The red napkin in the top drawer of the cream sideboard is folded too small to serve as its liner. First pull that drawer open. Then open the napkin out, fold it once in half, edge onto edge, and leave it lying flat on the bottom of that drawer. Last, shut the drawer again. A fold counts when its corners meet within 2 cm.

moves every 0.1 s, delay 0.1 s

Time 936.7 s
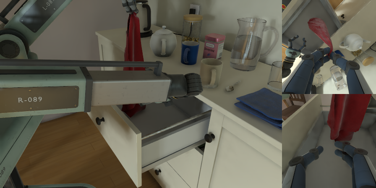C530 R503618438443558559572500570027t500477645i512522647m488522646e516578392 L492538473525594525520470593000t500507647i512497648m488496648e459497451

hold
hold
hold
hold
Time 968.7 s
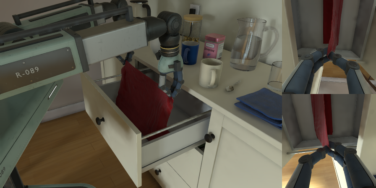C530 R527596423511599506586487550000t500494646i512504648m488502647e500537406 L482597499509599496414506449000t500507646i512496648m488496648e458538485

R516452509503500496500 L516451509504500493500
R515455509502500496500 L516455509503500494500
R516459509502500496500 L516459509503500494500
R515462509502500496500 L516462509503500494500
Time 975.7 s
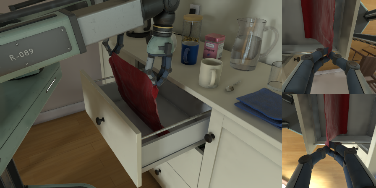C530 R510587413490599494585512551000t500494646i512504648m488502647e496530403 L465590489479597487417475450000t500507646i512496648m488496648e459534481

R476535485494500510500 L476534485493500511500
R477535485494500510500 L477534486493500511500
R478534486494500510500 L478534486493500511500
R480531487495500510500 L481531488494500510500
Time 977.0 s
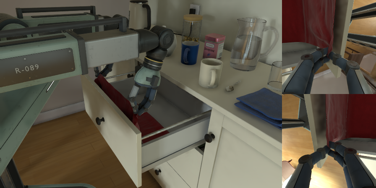C530 R497607405471594482581534548000t500494646i512504648m488502647e494549402 L451609482459588476425452455000t500507646i512496648m488496648e458554480

hold
R501501499 L501501500
R501504500501500500500 L501505500
R503509501501500499500 L502511501500500499500
R505514502502500498500 L504516502501500498500
R508519504503500496500 L507520503502500496500
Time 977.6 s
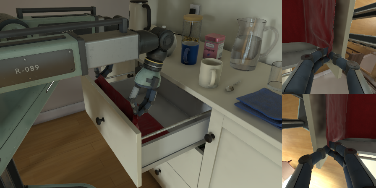C530 R497609405471594483581534548000t500494646i512504648m488502647e494551402 L452612482459588476425452455000t500507646i512496648m488496648e458556480

R511522506503500495500 L510523505504500494500
R514523508504500493500 L513524507505500492500
R517523510505500492500 L516523509505500490500
R518523511505500491500 L517522510505500489500
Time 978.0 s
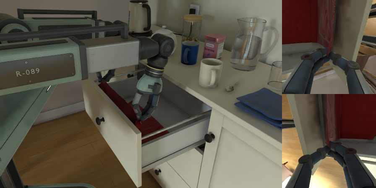C530 R502617408478597487583526549000t500494646i512504648m488502647e494556402 L456620484466592480421460453000t500507646i512496648m488496648e458560480

R519522511506500491500 L518521511505499488500
R520522511505500491500 L519522512505499488500
R519522511505500491500 L519521512505499488500
R519522511505500490500 L520521512505500488500
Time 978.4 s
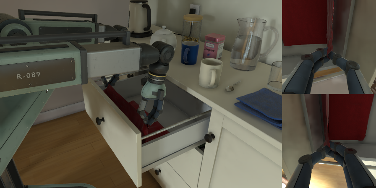C530 R507623411486599491585517550000t500494646i512504648m488502647e495561403 L461626487476596483418471451000t500507646i512496648m488496648e457564481

R519522512505500490500 L520522511505500488500
R519522511504500490500 L519522511505500489500
R518522511504500490500 L519521511506500489500
R517520510503500491500 L517519510505500490500
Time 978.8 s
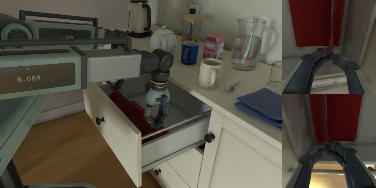C530 R513631415496600496586505551000t500494646i512504648m488502647e495566404 L468634491489599488415484450000t500507646i512496648m488496648e457568482

R515518508503500492500 L515516509505500491500
R512513506503500494500 L511513507504500493500
R508509504502500496500 L508509505
L505505503501499497500
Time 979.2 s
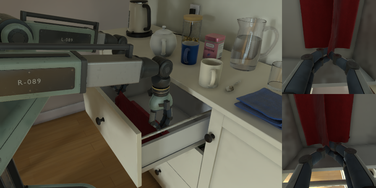C530 R518636418504600499586497551000t500494646i512504648m488502647e495571404 L473639494498600493414495449000t500507646i512496648m488496648e456572482

R502502501
R501500500500500499500
R500499500
hold
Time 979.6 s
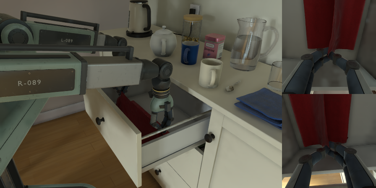C530 R519637418506600500586495551000t500494646i512504648m488502647e495571405 L474640495500600494414497449000t500507646i512496648m488496648e456572482

hold
R501501501501500499500 L501500500501500499500
R503503502 L503502501502500498500
R506507504502500497500 L505505503503500496500
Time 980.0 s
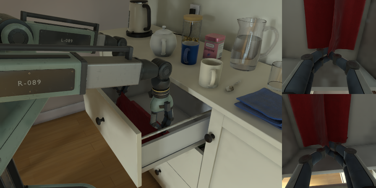C530 R519638419507600500586494551000t500494646i512504648m488502647e495572405 L474641495501600494414498449000t500507646i512496648m488496648e456572482

R509510506502500495500 L508508505504500495500
R512514508503500493500 L510512507506500493500
R514517510504500492500 L513515509507500491500
R515519510504500492500 L514517510508500490500
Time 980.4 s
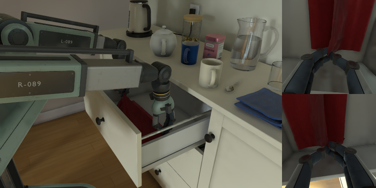C530 R523642421513599503585487551000t500494646i512504648m488502647e495575405 L477644497507600500414506449000t500507646i512496648m488496648e455575481

R515519511504500492500 L514517510508500490500
R515518510504499492500 L513515509507500491500
R514517509503499492500 L512514508506500491500
R513515508503500493500 L511512507506500492500
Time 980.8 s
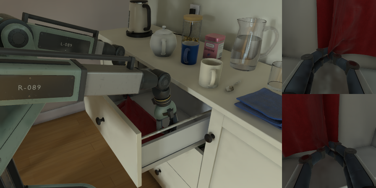C530 R528648424521597507584478550000t500494646i512504648m488502647e495581406 L482650500518598507416519450000t500507646i512496648m488496648e454580480

R511514508503500494500 L510512507506500493500
R511514507503500494500 L510511506506499494500
R510513507503500494500 L509511506506499494500
R510512506503500494500 L508510505505500495500
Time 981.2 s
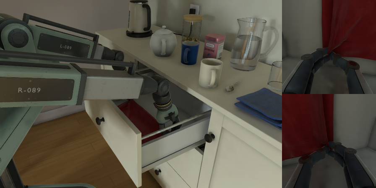C530 R532652427528596510582471550000t500493646i512504648m488502647e495586407 L485654503525596514418528451000t500507646i512496648m488496648e453584479

R508510505502500495500 L507508505504500495500
R506507504 L506506503503500496500
R505504503501500498500 L504504502
L502502501
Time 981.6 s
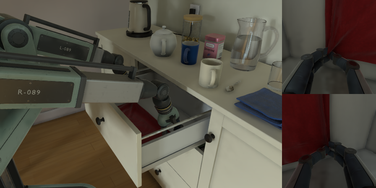C530 R534655429532594511580467549000t500493646i512504648m488502647e495589408 L487656504529594517419534452000t500507646i512496648m488496648e453587478

R501501500
hold
hold
hold
Rt500507497m500494498 Li500507497m500507497
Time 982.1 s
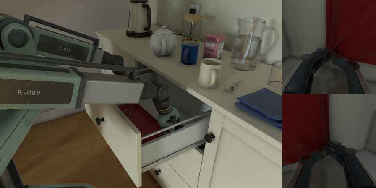C530 R534656429533594512580466549000t500493646i512504648m488502647e495590408 L487657504529594517419534452000t500507646i512496648m488496648e453588478

Rt500502498i500497498m500500499 Lt500497498i500502498m500502498
R501499500t500493499i500507498m500510500 L501499500t500506499i500492499m500492499
Rt500487499i500514498m500516499 Lt500513499i500486499m500486499
Rt500487500i500516499m500517500 Lt500514500i500485500m500485500
Ri500512500 Lt500510500m500489500
Ri500505500m500506500 Lt500504500i500495500m500495500
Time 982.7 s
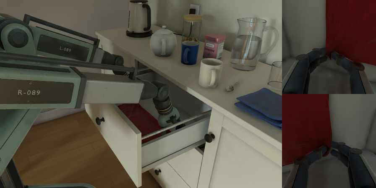C530 R534656429533594512580466549017t500482645i512516646m488516646e495590408 L488657505529594517419534452018t500518646i512484647m488484647e453588479

Rt500499500m500502500
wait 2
R500499500 L501498500
R501498500
L502497501
R501498500
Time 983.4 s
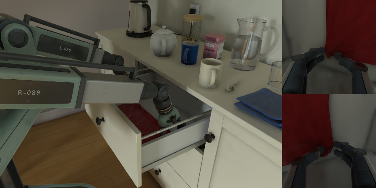C530 R535655429533594512580466549022t500480646i512519646m488519646e496590408 L488656505529594517419534452022t500520645i512481647m488481647e453587479

R501498501 L502497501
R502498501
L502497501
R502498500
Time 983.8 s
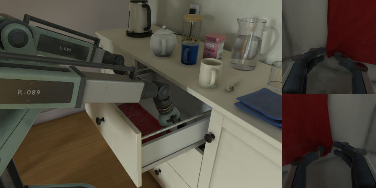C530 R535655429533594512580466549022t500480646i512519646m488519646e496589409 L488656505529594517419534452022t500520645i512481647m488481647e454587479

R501498500 L502498501
hold
R500498500 L501498500
R500497500 L501496500
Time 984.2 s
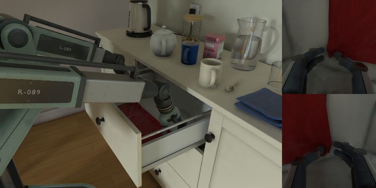C530 R535655429533594512580466549022t500480646i512519646m488519646e496589409 L489656505529594517419534452022t500520645i512481647m488481647e454587479

R501494500 L501493499
R500489500 L501489499
R499484499500500501500 L500484499500500501500
R496478496499500502500 L497478497498500503500
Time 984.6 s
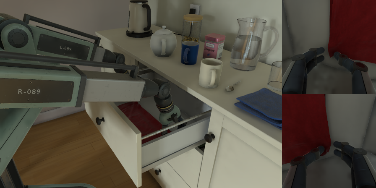C530 R535652430532594512581466549022t500480646i512519646m488519646e496587409 L489653505529594517419534452022t500520645i512481647m488481647e454585479

R491475493498500505500 L493474494496500506500
R485472489496500508500 L487471490493500509500
R479471485495500511500 L481471486490500512500
R473472482494500513500 L476471483488501515500
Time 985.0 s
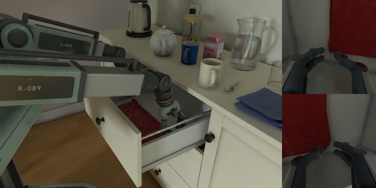C530 R531644427526596508583474550022t500480646i512519646m488519646e496579408 L485645503521597511417524450022t500520645i512481647m488481647e455577480

R471472480493500515500 L473471482487501516500
R472475481493500514500 L474474482488501515500
R475478484494500513500 L477477484489500514500
R481484488496500510500 L483483488492500511500
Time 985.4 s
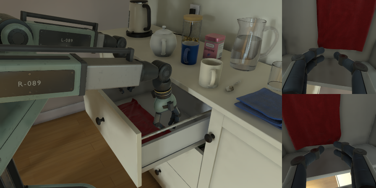C530 R523637421513599502585488551022t500480646i512519646m488519646e495571406 L478637498507600500414506449022t500520645i512481647m488481647e456569481

R487489491497500507500 L488488492494500508500
R493494494 L494493495
R497496497
hold
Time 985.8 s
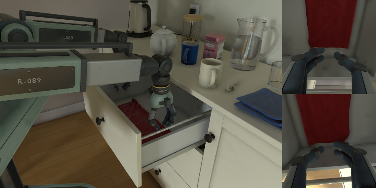C530 R518634418505600499586496551022t500480646i512519646m488519646e495568405 L474634495498600493414495449022t500520645i512481647m488481647e457567482

hold
hold
R503502501500500499500 L502502501501500499500
R506505504500500498500 L505505504503500498500
R513510508500500495500 L511510508506500496500
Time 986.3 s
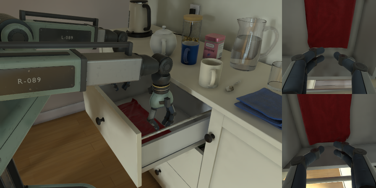C530 R519634419505600499586496551022t500480646i512519646m488519646e495569405 L474634495499600494414496449022t500520645i512481647m488481647e457567482

R519514512501500492500 L518515512509500494500
R526520516501500490500 L524521516513500492500
R530524519502500488500 L528525518515500491500
R532526520502500487500 L529527519516500490500
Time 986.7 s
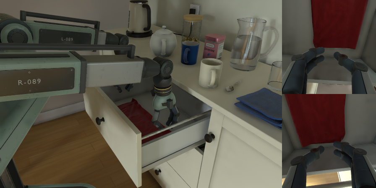C530 R525639423513599500585489551022t500480646i512519646m488519646e497574409 L480639499505600504414506449022t500520645i512481647m488481647e459572481

R531526518502500487500 L528527518515500491500
R526525515501500489500 L523526516512500492500
R521524512501500492500 L518523512509500494500
R514521508 L512520509
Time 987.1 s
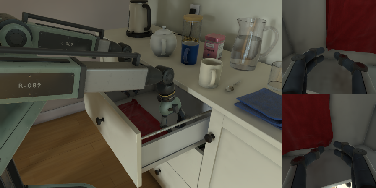C530 R535647428526597501583477551022t500480646i512519646m488519646e500582414 L488648505514597519415522451022t500520645i512481647m488481647e462581479

R511517504 L508516506503500498500
R508513501 L505513505
R508510500 L504509504
R508506500 L504506504
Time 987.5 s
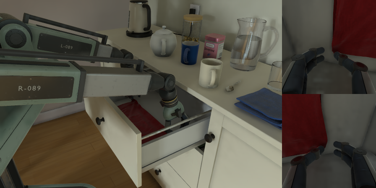C530 R539653430529596501582475551022t500480646i512519646m488519646e502587415 L491654508517596522416526452022t500520645i512481647m488481647e463585480

R508505500 L503505503
R506504499 L502505503
R505505499 L502505502
R503505499 L501504502
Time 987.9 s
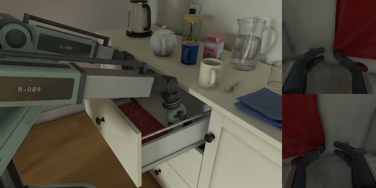C530 R541655430529596501582475551022t500480646i512519646m488519646e504589415 L492656509517596522416526452022t500520645i512481647m488481647e464587481

R502505499 L501504501
hold
R500502499
R500499499 L501499500
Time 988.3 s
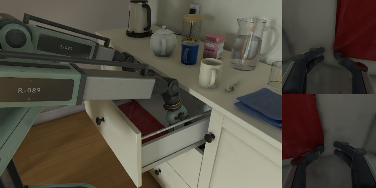C530 R542656430529596501582475551022t500480646i512519646m488519646e505590415 L493657509517596522416526452022t500520645i512481647m488481647e465588481

R500496499 L500495500
R500490500 L500490500
R499484499 L499485499
R496478498500500501500 L497479497499500501500
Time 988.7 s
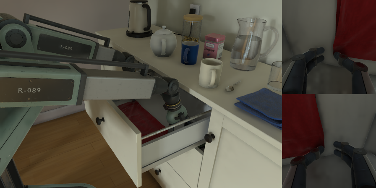C530 R542655430529596501582475551022t500480646i512519646m488519646e505588415 L493656509517596522416526452022t500520645i512481647m488481647e465586481

R491473495500500503500 L493474493497500502500
R485470492500500505500 L488470490494500504500
R478469489499500507500 L482468486492500505500
R472468486499500508500 L478467482490500507500
